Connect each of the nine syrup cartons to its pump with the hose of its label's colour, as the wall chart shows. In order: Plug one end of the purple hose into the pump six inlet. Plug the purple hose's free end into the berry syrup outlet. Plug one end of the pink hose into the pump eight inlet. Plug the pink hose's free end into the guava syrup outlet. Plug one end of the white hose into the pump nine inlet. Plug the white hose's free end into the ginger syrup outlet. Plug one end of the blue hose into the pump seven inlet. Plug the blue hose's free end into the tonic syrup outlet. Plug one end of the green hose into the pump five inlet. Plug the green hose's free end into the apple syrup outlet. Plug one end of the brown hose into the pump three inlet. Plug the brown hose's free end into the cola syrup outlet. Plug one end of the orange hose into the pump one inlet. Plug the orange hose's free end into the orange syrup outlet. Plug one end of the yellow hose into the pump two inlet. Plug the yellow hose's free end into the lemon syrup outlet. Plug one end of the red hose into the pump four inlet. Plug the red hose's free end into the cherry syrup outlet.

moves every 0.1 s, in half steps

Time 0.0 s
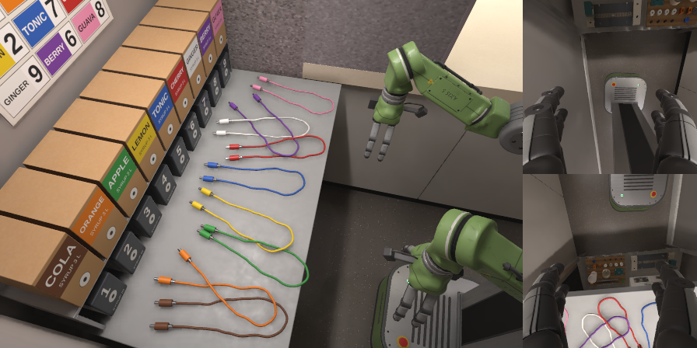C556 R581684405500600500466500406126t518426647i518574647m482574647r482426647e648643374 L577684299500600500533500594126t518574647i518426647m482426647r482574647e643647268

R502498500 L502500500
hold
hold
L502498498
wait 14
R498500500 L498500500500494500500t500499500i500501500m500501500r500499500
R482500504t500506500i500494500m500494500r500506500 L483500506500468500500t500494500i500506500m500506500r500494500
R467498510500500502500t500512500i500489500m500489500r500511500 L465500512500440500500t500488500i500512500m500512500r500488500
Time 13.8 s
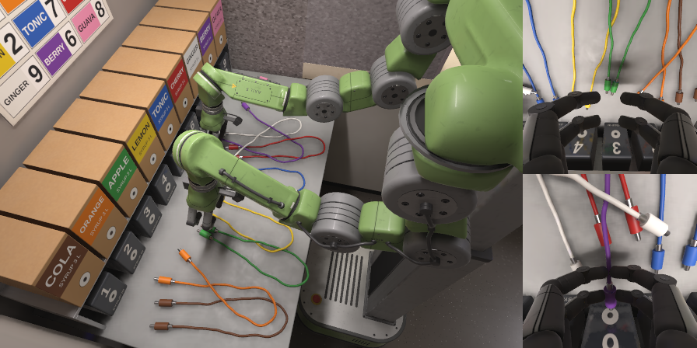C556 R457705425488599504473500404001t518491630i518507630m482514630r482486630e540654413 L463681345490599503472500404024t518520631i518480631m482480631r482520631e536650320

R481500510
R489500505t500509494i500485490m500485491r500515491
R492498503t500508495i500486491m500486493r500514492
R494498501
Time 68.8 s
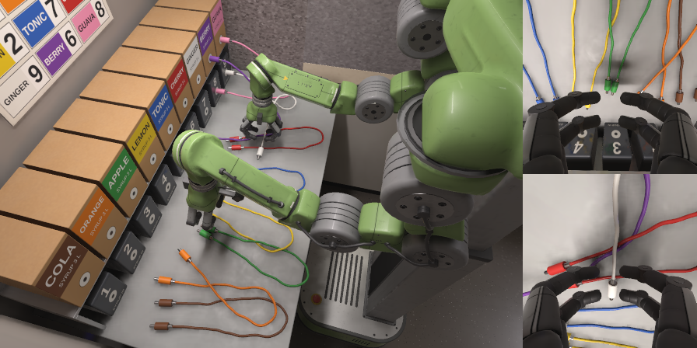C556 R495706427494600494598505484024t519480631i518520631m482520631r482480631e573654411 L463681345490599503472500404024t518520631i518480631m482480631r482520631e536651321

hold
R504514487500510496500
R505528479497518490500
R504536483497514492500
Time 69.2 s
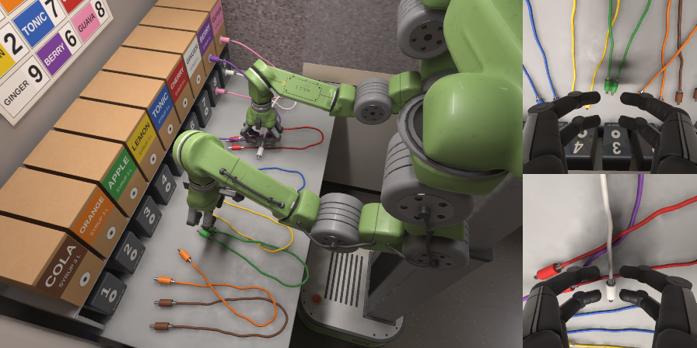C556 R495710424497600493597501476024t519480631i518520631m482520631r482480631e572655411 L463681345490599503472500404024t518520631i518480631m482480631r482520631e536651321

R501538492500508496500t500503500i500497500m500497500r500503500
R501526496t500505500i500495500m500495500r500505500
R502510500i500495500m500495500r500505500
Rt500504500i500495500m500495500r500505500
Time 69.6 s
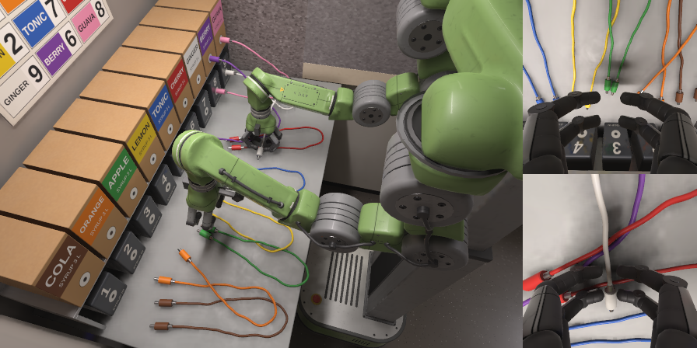C556 R495714423498600494596500474016t519484631i518516631m482516631r482484631e572657411 L463681345490599503472500404024t518520631i518480631m482480631r482520631e536651321

Rt500503500i500495500m500495500r500505500
Rt500503500i500495500m500495500r500505500
Rt500503500i500495500m500500499r500500499
Rt500504500i500495500m500500499r500500499
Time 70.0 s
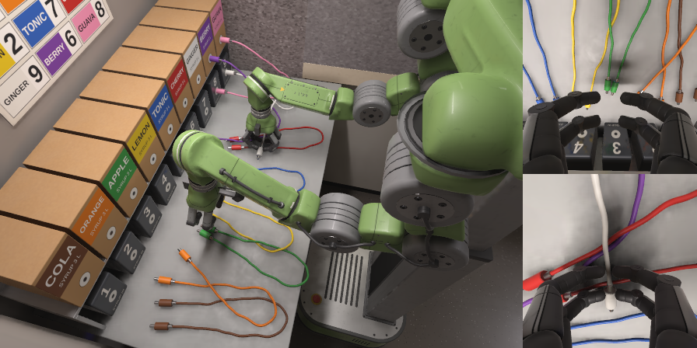C556 R495714423498600494596500474008t519487631i518511631m482514632r482486632e572657411 L463681345490599503472500404024t518520631i518480631m482480631r482520631e536651321

Rt500504500i500495500
Rt500504500i500495500
Rt500505500i500494500
Rt500505499i500494499
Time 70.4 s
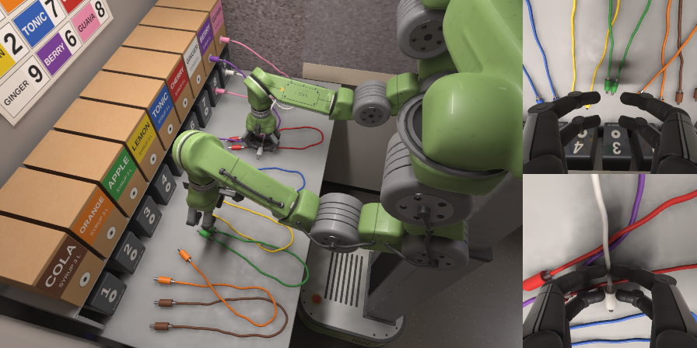C556 R495714423498600494596500474002t519490633i518508633m482515631r482486631e572657411 L463681345490599503472500404024t518520631i518480631m482480631r482520631e536651321

Rt500501498i500497498m500498499r500502499
Rt500505495i500492494m500493497r500507497
hold
Ri500492495r500507497
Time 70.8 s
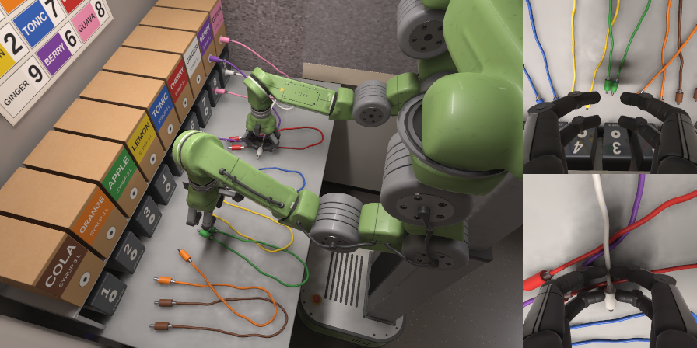C556 R495714423498600494596500474002t519490631i518507631m482514630r482486631e572657411 L463681345490599503472500404024t518520631i518480631m482480631r482520631e536651321

Ri500491495m500493497r500508497
Rt499506496i500490494m500492496r500509496
Rt499507496i500489494m500491496
Rt500508495i500489493m500490495r500510494
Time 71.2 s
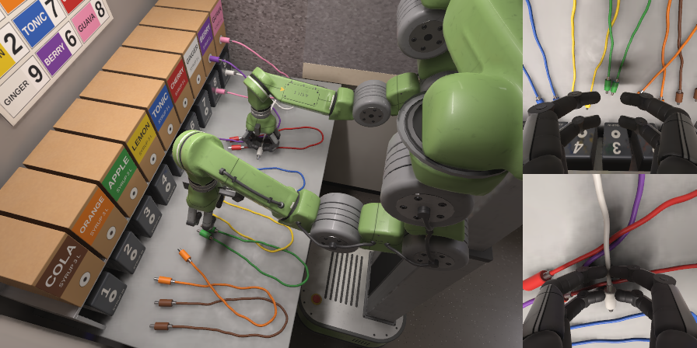C556 R495714423498600494596500474001t518490631i518507631m482514630r482486631e572657411 L463681345490599503472500404024t518520631i518480631m482480631r482520631e536651321

Rt500508495i500488493m500489495r500511494
Ri500487492m500489494r500512493
Rt500509494m500488493r500513493
Ri500486491m500487493r500514493
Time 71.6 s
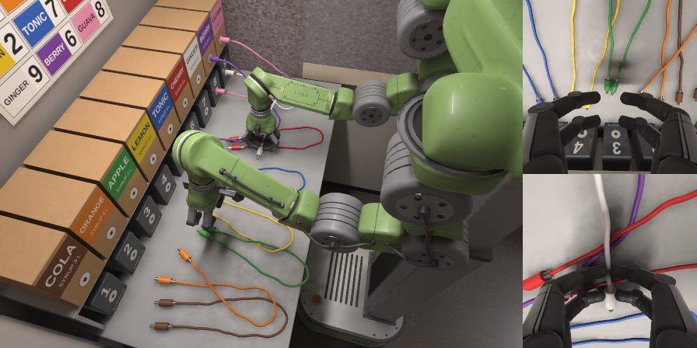C556 R495714423498600493596500474001t519490631i518507631m482514630r482486631e572657411 L463681345490599503472500404024t518520631i518480631m482480631r482520631e536651321

Rt500510493i500485490m500486492r500514492
Ri500484490r500515491
R502500500t500511493m500485492r500516491
Ri500483489m500484491r500517490
Rt500512492i500482488m500483490r500518490
Rr500518489
Rt500513491i500481487m500482489r500519488
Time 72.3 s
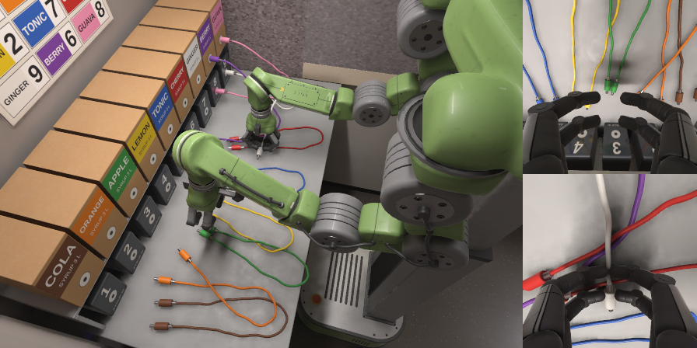C556 R495714423498600493596500474001t519490631i518507631m482514630r482486631e572657411 L463681345490599503472500404024t518520631i518480631m482480631r482520631e536651321

R502496500m500481489r500520488
R502470500t500514490i500480485m500480488r500521487
R500440502500506500500i500479485m500480487
R491420511498522500500i500478484m500479486r500522485
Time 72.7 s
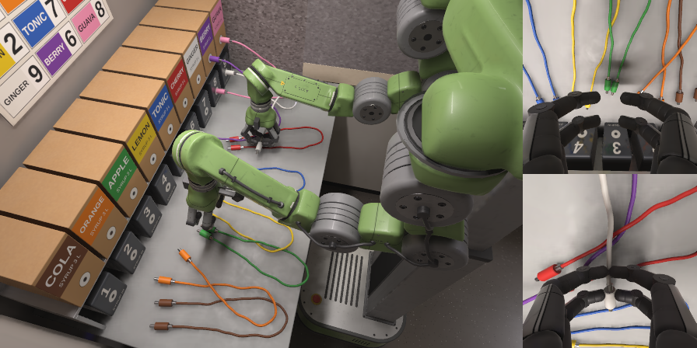C556 R495706424498600493595500470000t519491631i518507631m482514631r482486631e572655411 L463681345490599503472500404024t518520631i518480631m482480631r482520631e536651321

R483414522498540500500t500515489r500523485
R475420529498552500500i500477483m500478485r500524484
R474434531498560500500t500516488i500477482
R472444534498562502500i500476482m500477484r500525483
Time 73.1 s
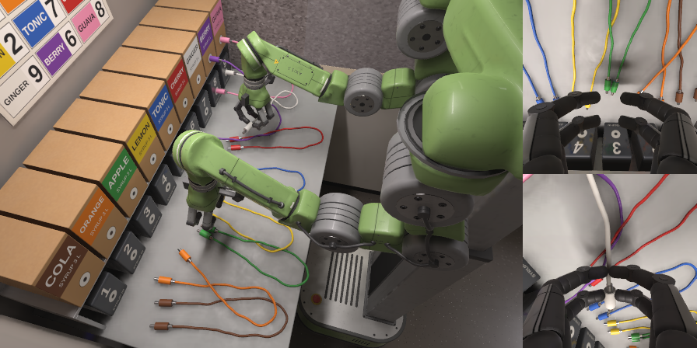C556 R490690430494600493576500435000t519491631i518507631m482514631r482486631e565649414 L463681345490599503472500404024t518520631i518480631m482480631r482520631e536651321

R474450533498562502500i500475481m500476483r500526482
R474456531498562502500t500517487i500475480
R474460531498562502500i500474480m500475482r500527481
R474460531498562502500t500518486i500474479m500474481r500527480
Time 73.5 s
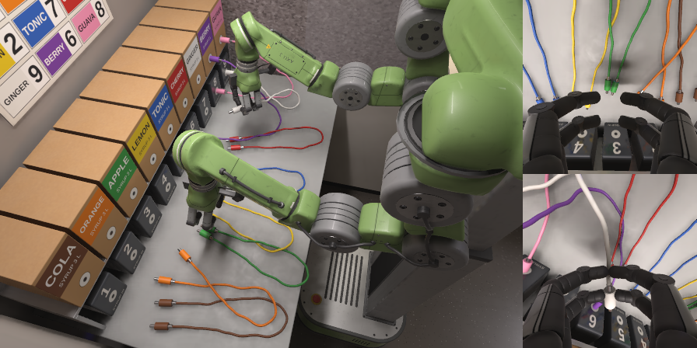C556 R483681438490599496538500408000t519491631i518506631m482513630r482485631e559647417 L463681345490599503472500404024t518520631i518480631m482480631r482520631e536651321

R472460534500562504500i500473478r500528479
R468462534500562504500t500519485m500473480r500529479e467476514
R462462535500560504500i500472477m500472479r500529478e462472517
R452464534500558504500t500520484i500472476r500530477
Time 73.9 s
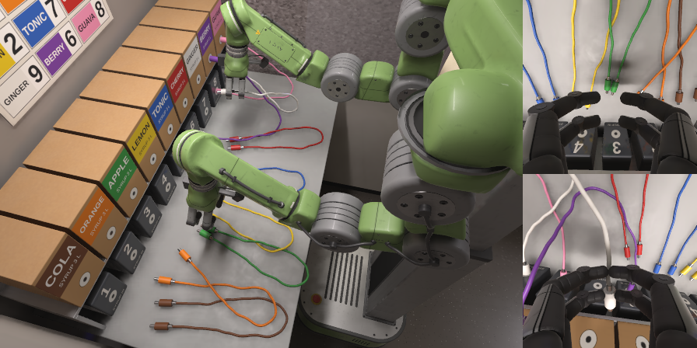C556 R475673446487599501493500400000t518491631i518506631m482513630r482485631e551642420 L463681345490599503473500404024t518520631i518480631m482480631r482520631e536650320

R444472535500552504500
R447482527500532502500
R458494515
R474498505
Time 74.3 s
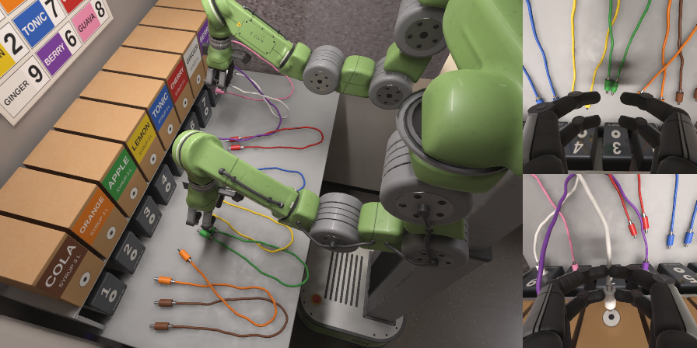C556 R464670451487599503473500404000t518491631i518506630m482513630r482485631e540639425 L463681345490599503472500404024t518520631i518480631m482480631r482520631e536650320

R490498501
hold
R504500498500500502500
hold
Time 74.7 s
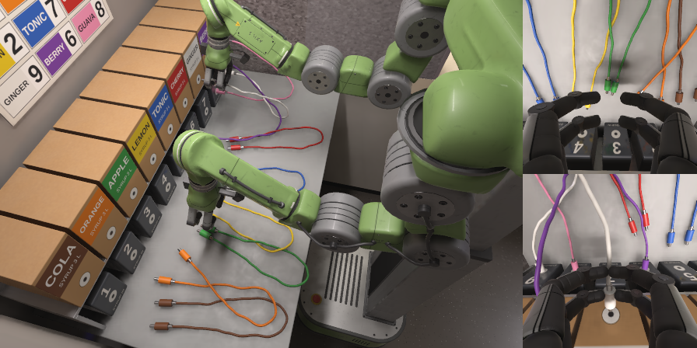C556 R464670451486599504473500404000t518491631i518506630m482513630r482485631e539639425 L463681345490599503472500404024t518520631i518480631m482480631r482520631e536650320

R502500500
hold
R500496500500500498500
R498492498499500494500
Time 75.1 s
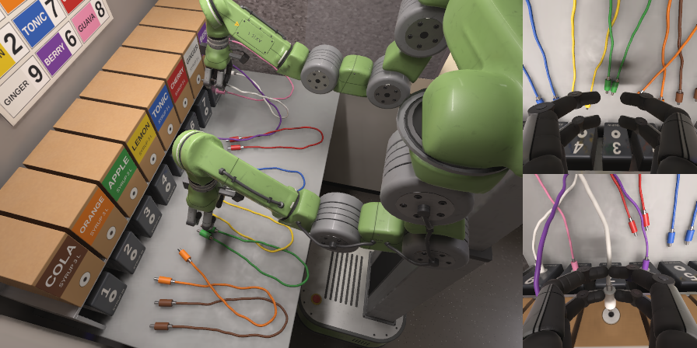C556 R463670451487599503473500404000t518491631i518506630m482513630r482485631e538639425 L463681345490599503472500404024t518520631i518480631m482480631r482520631e536650320

R496492499499500494500
R494496501
R494500501
R492498501
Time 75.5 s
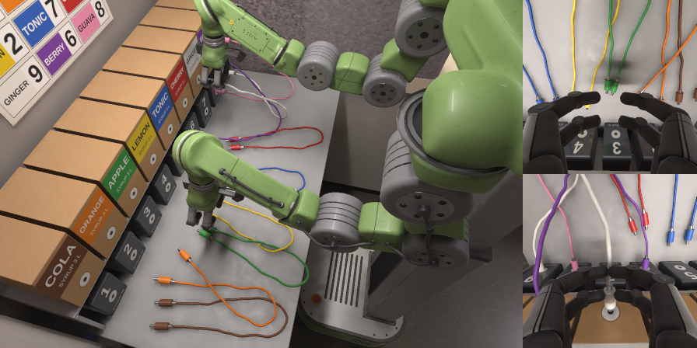C556 R462670452490599503473500404000t518491631i518506630m482513630r482485631e536637426 L463681345490599503472500404024t518520631i518480631m482480631r482520631e536650320

R492498501
R490498503
R490498503
R488498503
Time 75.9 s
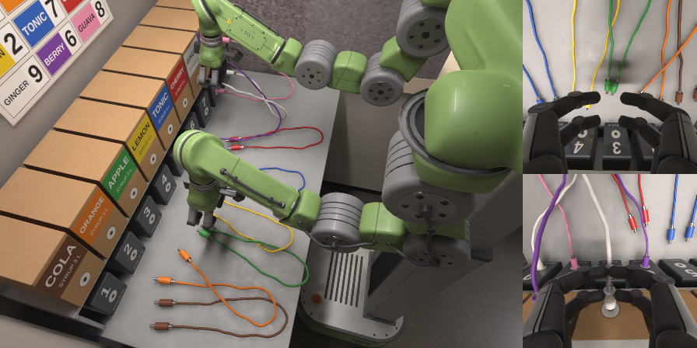C556 R460669452489599503473500404000t518491631i518506630m482513630r482485631e534636426 L463681345490599503472500404024t518520631i518480631m482480631r482520631e536650320

R486498504
R484500504
R482498504
R481498506
